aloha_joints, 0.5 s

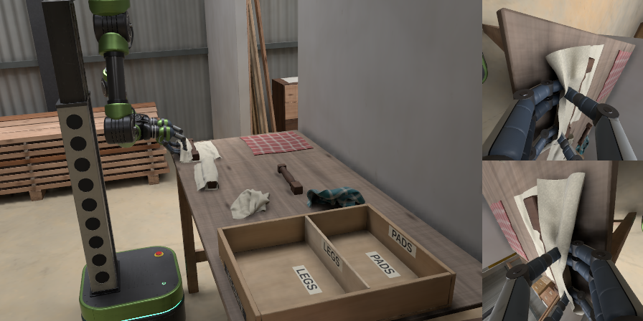R joints -81 -28 107 -85 -81 -74, 314 -34 30, 69 5 -73, -73 10 -68, 0, tips 0 -9 143, 12 3 144, -12 3 145. L joints -75 -36 111 -88 -71 -70, 318 76 30, 68 -11 -73, 73 4 68, 0, tips 0 9 143, 12 -4 145, -12 -3 145. Torso joints 704. Base. Camera 104 -1969 685, 23 91 -35, 97 -26 -4
[-1.306, -0.632, 1.932, -1.539, -1.232, -1.217, 0.00, 0.000, 0.009, 0.143, 0.012, -0.004, 0.145, -0.012, -0.003, 0.145, -1.412, -0.491, 1.864, -1.479, -1.418, -1.285, 0.00, 0.000, -0.009, 0.143, 0.012, 0.003, 0.144, -0.012, 0.003, 0.145, 0.704, 0.000, 0.000, 0.000]

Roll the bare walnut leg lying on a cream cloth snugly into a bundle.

[-1.299, -0.640, 1.977, -1.540, -1.237, -1.253, 0.00, 0.000, 0.006, 0.142, 0.012, 0.000, 0.143, -0.012, 0.001, 0.143, -1.401, -0.501, 1.910, -1.489, -1.412, -1.318, 0.00, 0.000, -0.006, 0.142, 0.012, 0.001, 0.143, -0.012, -0.002, 0.143, 0.704, 0.000, 0.000, 0.000]
